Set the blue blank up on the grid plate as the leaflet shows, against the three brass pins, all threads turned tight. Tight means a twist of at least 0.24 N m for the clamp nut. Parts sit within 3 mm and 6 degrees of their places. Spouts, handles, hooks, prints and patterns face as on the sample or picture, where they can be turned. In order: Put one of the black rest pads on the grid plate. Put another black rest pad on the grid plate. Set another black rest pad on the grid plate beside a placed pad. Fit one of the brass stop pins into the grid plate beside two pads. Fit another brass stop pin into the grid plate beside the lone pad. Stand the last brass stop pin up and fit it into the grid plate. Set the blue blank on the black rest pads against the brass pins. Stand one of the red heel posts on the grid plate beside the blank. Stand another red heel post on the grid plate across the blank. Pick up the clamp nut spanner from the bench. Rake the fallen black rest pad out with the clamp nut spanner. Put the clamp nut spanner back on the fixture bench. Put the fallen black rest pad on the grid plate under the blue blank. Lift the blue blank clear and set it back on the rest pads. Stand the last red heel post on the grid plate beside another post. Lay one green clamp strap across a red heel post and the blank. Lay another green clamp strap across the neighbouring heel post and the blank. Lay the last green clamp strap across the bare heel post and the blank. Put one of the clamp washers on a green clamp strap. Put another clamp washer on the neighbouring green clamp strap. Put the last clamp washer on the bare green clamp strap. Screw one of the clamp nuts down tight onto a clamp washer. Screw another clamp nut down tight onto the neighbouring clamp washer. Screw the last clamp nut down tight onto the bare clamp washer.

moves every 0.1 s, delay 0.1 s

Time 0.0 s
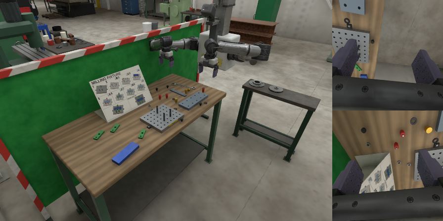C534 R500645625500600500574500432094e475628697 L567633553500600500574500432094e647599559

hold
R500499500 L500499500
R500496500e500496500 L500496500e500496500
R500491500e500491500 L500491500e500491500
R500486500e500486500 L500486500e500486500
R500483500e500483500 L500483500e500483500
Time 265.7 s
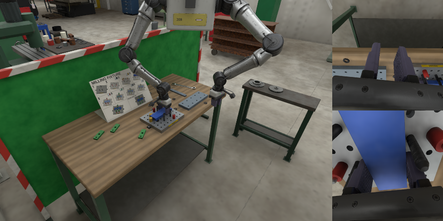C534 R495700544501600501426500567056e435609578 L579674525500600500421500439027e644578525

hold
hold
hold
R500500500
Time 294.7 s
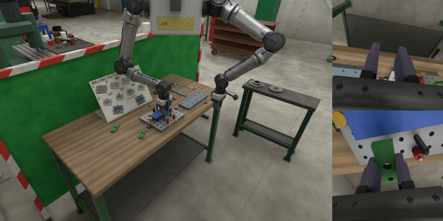C534 R496686522500600501567499574027e429624567 L580674517500600500433500426028e640573517

R500504500
R500505500
R500505500
R500505500
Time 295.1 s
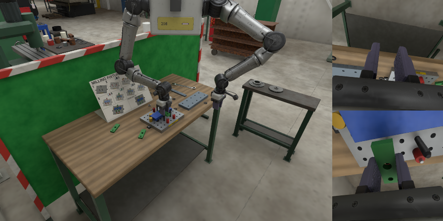C534 R496689522500600501567499574027e430624567 L580674517500600500433500426028e640573517

R500505500
R500505500
R500504499
R500505499
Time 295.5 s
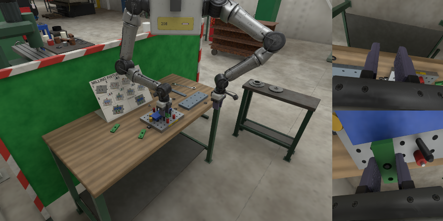C534 R496691522500600501567499574027e431624567 L580674517500600500433500426028e640573517

R500505500
R500505500
R500505500
R500505500
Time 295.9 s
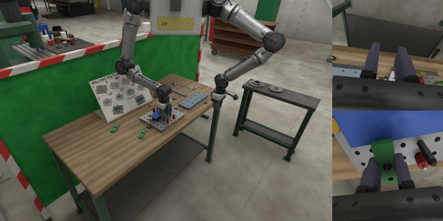C534 R496694522500600501567499574027e431625567 L580674517500600500433500426028e640573517

R500505500
R500505500500500500510
R500503500500500500509
R500501500
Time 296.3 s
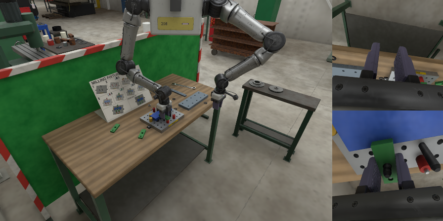C534 R496695522500600501567499574029e432625567 L580674517500600500433500426028e640573517

hold
hold
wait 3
R500494500
R499486500e493497497
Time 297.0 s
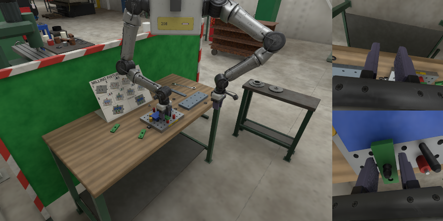C534 R496695522500600501567499574036e432625567 L580674517500600500433500426028e640573517

R497476500
R494470499500500500508
R484475498500505500500
R472486496500511500500
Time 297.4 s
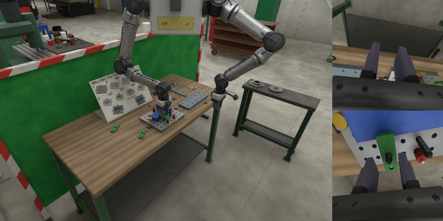C534 R494685522501600500568499573036e426623567 L580674517500600500433500426028e640573517

R459498494500517500500
R451507493500521500500
R448512493500521500500
R448513492500521500500
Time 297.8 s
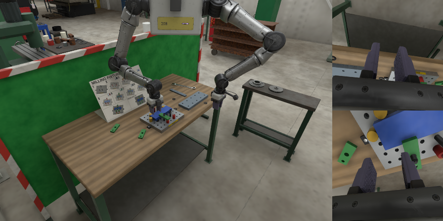C534 R476685519501600500585499553044e415619573 L580674517500600500433500426028e640573517

R448513492500521500500
R447513493500521501500
R447513492500520501500
R448513492500520500500
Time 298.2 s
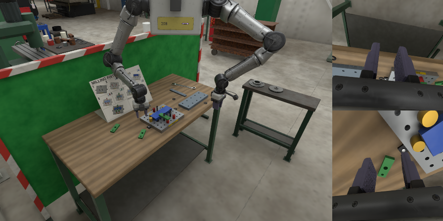C534 R453690516500600500597499524044e407615578 L580674517500600500433500426028e640573517

R448513492499521500500
R448513493499521500500
R449513493500520500500
R451512492500519501500
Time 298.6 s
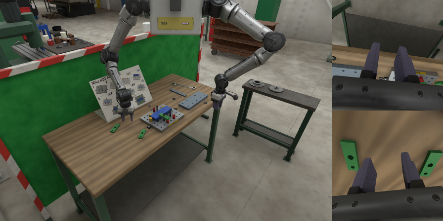C534 R430696513501600500600499493044e403612580 L580674517500600500433500426028e640573517

R458511493500517501500
R468510495500513500500
R483510498500507500500
R494509499
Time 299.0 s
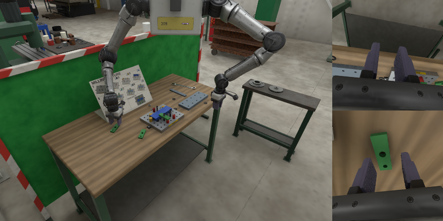C534 R413701510501600500595499470044e402612578 L580674517500600500433500426028e640573517

R500506500
R500502500
hold
hold
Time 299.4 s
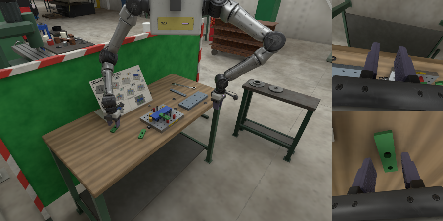C534 R413703510500600500595500470044e403612578 L580674517500600500433500426028e640573517

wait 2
R500503500
R500507500
R501512500500501500500
R501514500
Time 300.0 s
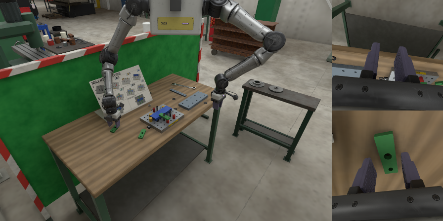C534 R413705510500600500595500470044e404613577 L580674517500600500433500426028e640573517

R501512500
R500508500
hold
R500501500
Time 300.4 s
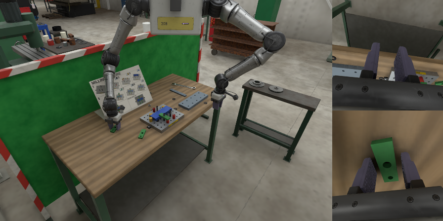C534 R413710510500600500595500469044e407615575 L580674517500600500433500426028e640573517

R499500500500500500460
R499500500500500500460
R500500500500500500460
hold
R500500500500500500461
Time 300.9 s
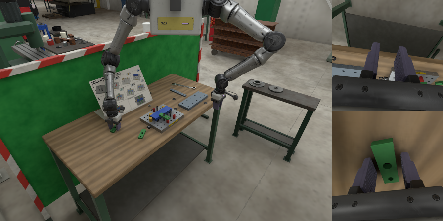C534 R413710510500600500595500469035e407615575 L580674517500600500433500426028e640573517

hold
hold
hold
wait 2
R501495501
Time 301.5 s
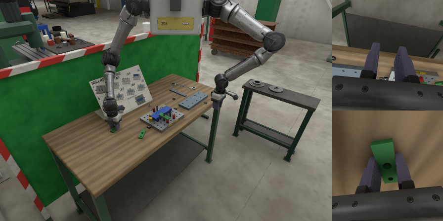C534 R413710510500600500595500469027e407615575 L580674517500600500433500426028e640573517

R504488501500499500500
R513483503500495500500
R525481506500491500500
R538483510500487500500e496497509
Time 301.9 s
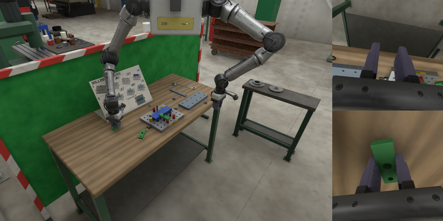C534 R419704512500600500597500476027e404613579 L580674517500600500433500426028e640573517

R545485512500484500500
R548485512500483500500
R549485512500483500500
R549485512500483500500
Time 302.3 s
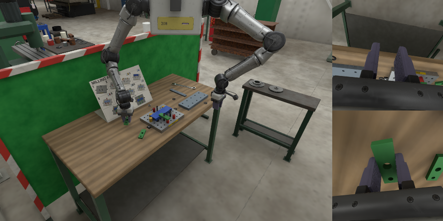C534 R439697517500600499600500500027e406614582 L580674517500600500433500426028e640573517

R549485512500483499500
R549485512501483499500
R549486512501483500500
R549486512500483500500
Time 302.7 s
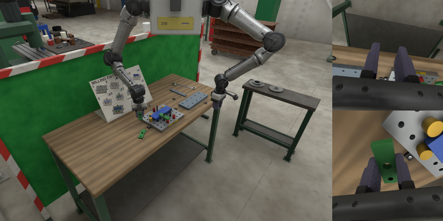C534 R460691522500600500597500526027e411617581 L580674517500600500433500426028e640573517

R548485513500483500500
R548485512500483500500
R548485511500483500500
R549485512500483500500
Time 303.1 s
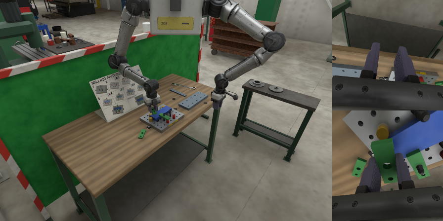C534 R482684528500600500587500550027e420621578 L580674517500600500433500426028e640573517

R548486512500483500500
R545489511500483499500
R539494510500484499500
R529504508501489500500
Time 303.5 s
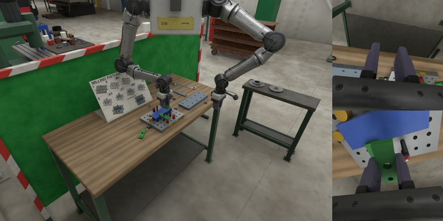C534 R501680533500600500571500570027e431625574 L580674517500600500433500426028e640573517

R520512505501494500500
R511515503
R504513501
R500507500
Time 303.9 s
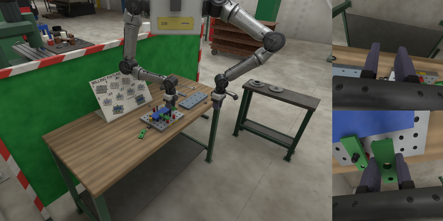C534 R507686534500600500567500574027e436626573 L580674517500600500433500426028e640573517

hold
hold
hold
R500501500
R500502500499500500500
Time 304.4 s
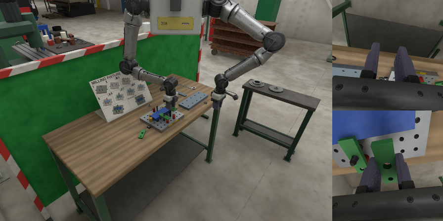C534 R506686534500600500568499574027e436626573 L580674517500600500433500426028e640573517

R501503500e499500497
R500504500
R500505499
R500505500
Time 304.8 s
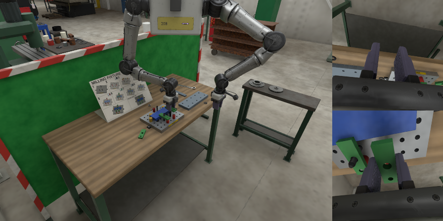C534 R506688534500600500568500574027e436626573 L580674517500600500433500426028e640573517

R500505500
R500505500
R500505500
R500505501
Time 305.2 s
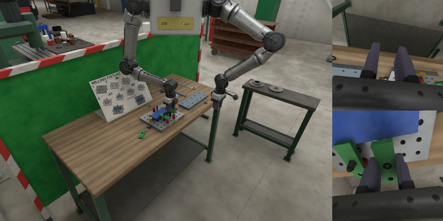C534 R507691534500600500567500574027e437626573 L580674517500600500433500426028e640573517

R500505500
R500505500
R500505500
R500505500
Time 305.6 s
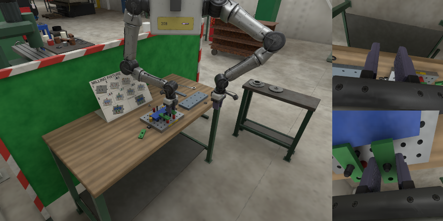C534 R507693534500600500567500574027e437626573 L580674517500600500433500426028e640573517

R500505500
R500505500
R500504500500500500510
R500502500500500500509
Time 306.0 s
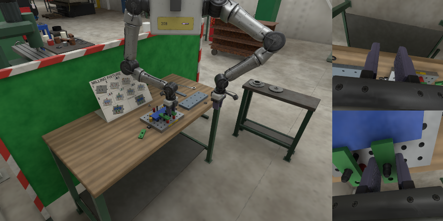C534 R507695534500600500567500574027e438626573 L580674517500600500433500426028e640573517

hold
hold
hold
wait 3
R500493500
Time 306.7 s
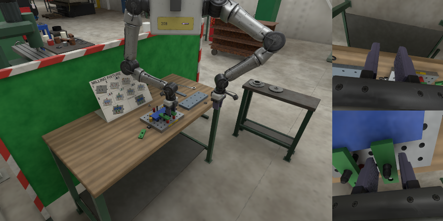C534 R507696534500600500567500574036e438626573 L580674517500600500433500426028e640573517

R499485499
R496473496
R492465493500498500508
R487470489500487500500
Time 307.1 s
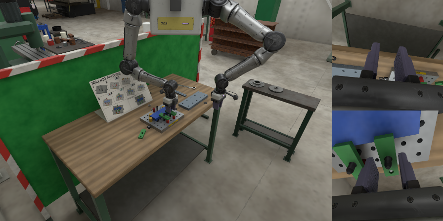C534 R505687533500600499567500574036e434626572 L580674517500600500433500426028e640573517

R482482485500475501500
R477494481500466501500
R474503478501462500500
R471511476501460500500
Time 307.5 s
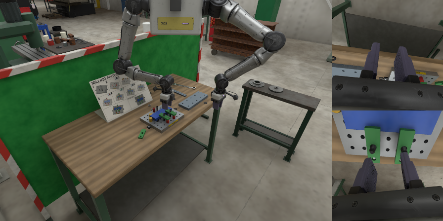C534 R497681526500600499533501594044e423621560 L580674517500600500433500426028e640573517

R469516474500459500500
R468517473500458500500
R468517473500458500500
R468517473500459500500
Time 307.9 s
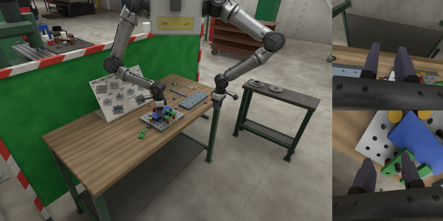C534 R484687515500600500472500596044e414612547 L580674517500600500433500426028e640573517

R468517474500459500500
R468517474500458500500
R468517473500458500500
R469517474500460500500
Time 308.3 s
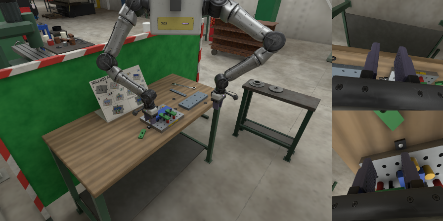C534 R470695503500600500421500562044e410605537 L580674517500600500433500426028e640573517

R473516477500463500500
R483515485500476500500
R492513493500490500500
R498508499500497500500
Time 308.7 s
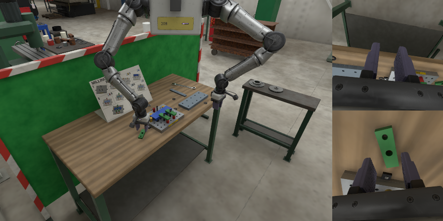C534 R460702495500600500403500522044e411602532 L580674517500600500433500426028e640573517

hold
hold
hold
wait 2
R500503501
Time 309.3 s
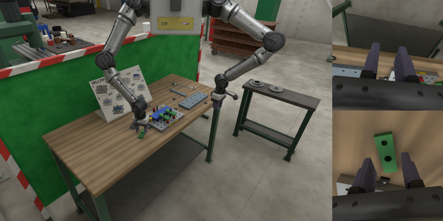C534 R460703495500600500402500521044e411603532 L580674517500600500433500426028e640573517

R500507501
R500512501
R500514500
R500512500
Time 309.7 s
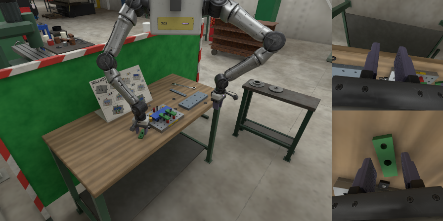C534 R460708495500600500402500521044e414605532 L580674517500600500433500426028e640573517

R501508500
hold
hold
R499500500500500500460
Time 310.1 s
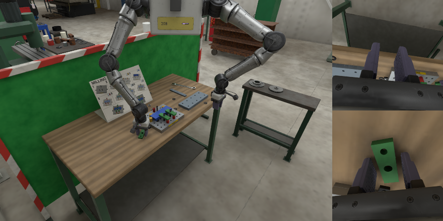C534 R460710495500600500402500521044e416606533 L580674517500600500433500426028e640573517

R500500500500500500460
R500500500500501500460
R500500500500500500460
R500500500500500500466
hold
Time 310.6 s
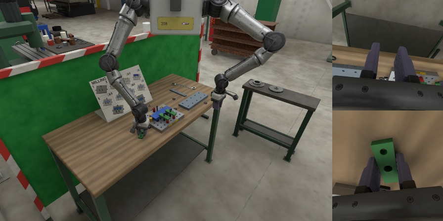C534 R460710495500600500402500521028e416606533 L580674517500600500433500426028e640573517

hold
hold
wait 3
R500494500
R499485500
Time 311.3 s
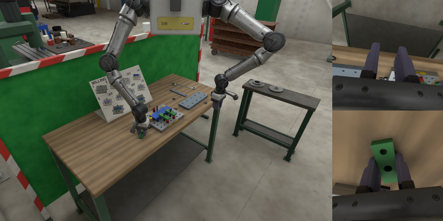C534 R460709495500600500402500522027e415605533 L580674517500600500433500426028e640573517

R493473502
R486464505
R475461509
R468461513
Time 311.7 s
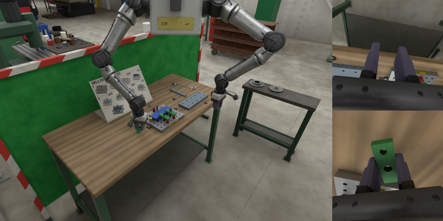C534 R454695497500600500402500522027e402598535 L580674517500600500433500426028e640573517

R466463514
R469468512
R478477508
R487486505
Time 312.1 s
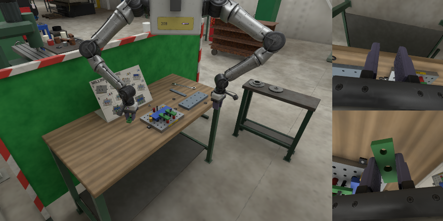C534 R441681503500600500402500522027e388587541 L580674517500600500433500426028e640573517

R495494503
hold
hold
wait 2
B499501500
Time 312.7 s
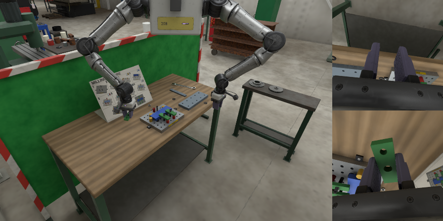C534 R440680503500600500402500522027e386586542 L580674517500600500433500426028e640573517

B494504501
R500499500 B485511504
B475520507
B466527509
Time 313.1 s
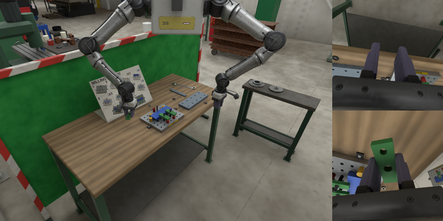C534 R445680508500600500402500521027e391585546 L585674522500600500433500425028e646573524

B459533511
B454537512
B451539513
B451541513
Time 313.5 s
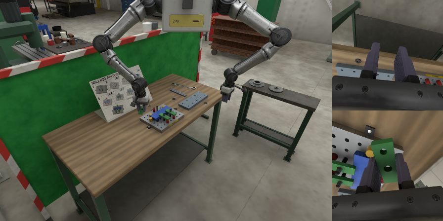C534 R465680524500600500401500517027e410586560 L604674544500600500436500423028e665573547

B454540513
B458536512
B465531510
B473525507
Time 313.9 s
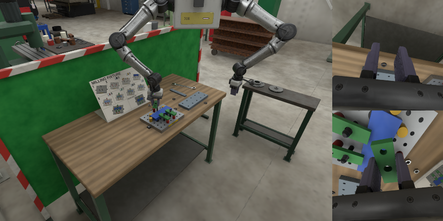C534 R485680540500600500401500514027e428586573 L623674565500600500439501421028e683573570

B482517505
B491508503
hold
hold
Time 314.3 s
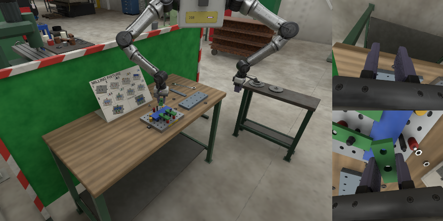C534 R490680544500600500401500513027e433586577 L628674570500600500440500420028e689573576

hold
hold
hold
hold
R499494500
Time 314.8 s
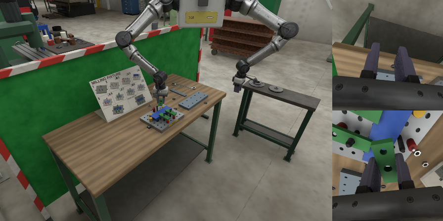C534 R490680543500600500401500513027e433586577 L628674570500600500440500420028e688573576

R499490500500501500500
R497492500500508500500
R496496501500516500500
R496499502500526500500
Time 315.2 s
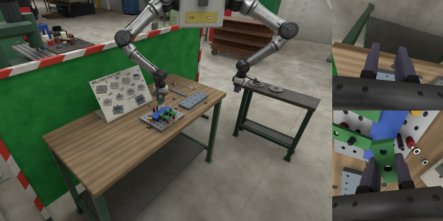C534 R489677544500600500402500521027e431584579 L628674570500600500440500420028e688573576

R497501501500534500500
R497502500500538500500
R497502500500539500500
R496503501500538500500
